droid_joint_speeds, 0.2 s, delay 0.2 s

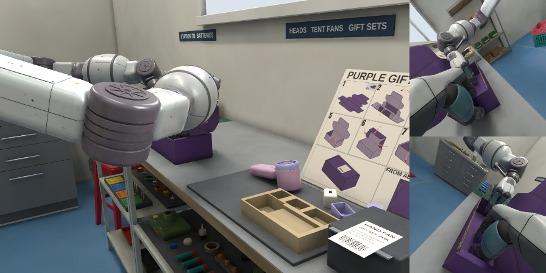R joints 95 39 -72 91 101 -60 -48, 739 -35 26, 1 10 -99, 2 99 10, 8, tips 23 38 153, 23 79 155, 8 55 93. L joints 97 46 -74 90 113 -60 -61, 742 110 46, 2 -18 -98, 3 98 -18, 3, tips 22 -39 153, 25 -67 153, 9 -58 77. Torso joints 392. Base. Camera 283 -1086 368, 44 86 -26, 88 -47 -6

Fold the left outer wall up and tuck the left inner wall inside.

[0.00, 0.00, 0.00, 0.00, 0.00, 0.00, 0.00, 0.90, -0.006, 0.004, 0.000, 0.000, 0.000, 0.000, 0.000, 0.000, 0.000, 0.00, 0.00, 0.00, 0.00, 0.00, 0.00, 0.00, 0.97, -0.001, 0.018, -0.002, 0.000, 0.000, 0.000, 0.000, 0.000, 0.000, 0.000, 0.000, 0.000, 0.00]
